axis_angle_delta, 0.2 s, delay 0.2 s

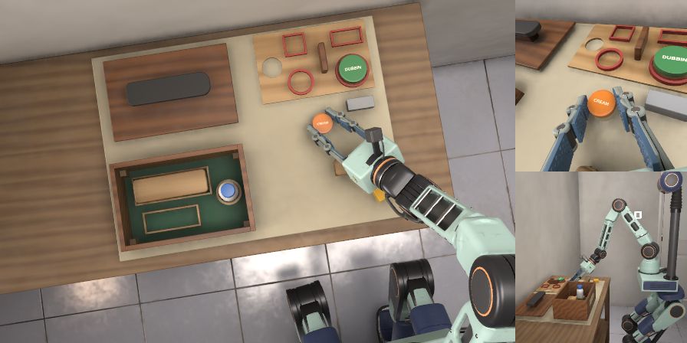R 553 45 41, 66 39 -64, 50 -87 -1, 40. Base. Camera 389 236 1406, 7 -3 -100, -22 -98 1

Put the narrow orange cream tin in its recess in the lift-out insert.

position: 0.0 0.0 0.2; rotation: 0.14 0.81 -0.57 0.1; gripper: 0.1
base: 0.0 0.0 0.0
